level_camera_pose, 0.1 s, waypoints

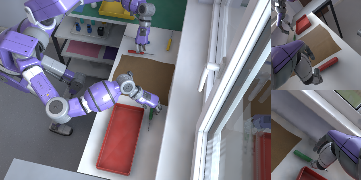R 78 1143 648, 4 100 -1, 98 -4 -18, 30, tips 15 25 124, 21 69 125, 4 69 125, -12 70 122. L 31 1172 1041, 0 100 0, 18 0 98, 17, tips 17 -25 106, 17 -70 107, 6 -43 74, -9 -40 66. Camera 1970, 1 84 55, 100 -1 0
R519786412504600499598496482030t500500500i500500500m500500500r500500500 L508793510500600500518500598017t500500500i500500500m500500500r500500500

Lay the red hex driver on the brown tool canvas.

R522788411505600499598495482029 L508793510500600500517500599018t500502500m500500499r499500500
